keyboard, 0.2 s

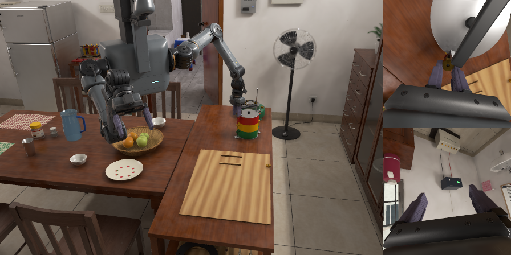R -205 523 1010, 35 62 -70, 90 0 45, 94. L 266 957 2028, 0 100 0, 62 -1 -79, 23. Base. Camera 1144, -2 46 89, 100 3 0

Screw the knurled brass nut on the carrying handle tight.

L> a1 w1 e8 x23
